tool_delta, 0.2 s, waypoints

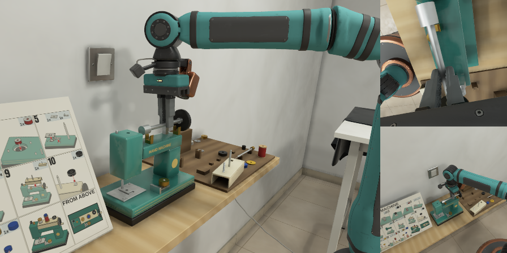R -45 209 784, 7 100 -6, -82 9 57, 9. Base. Camera 405, 2 27 96, 100 -7 0

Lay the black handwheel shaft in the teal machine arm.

R501500509500499500491 B500500500
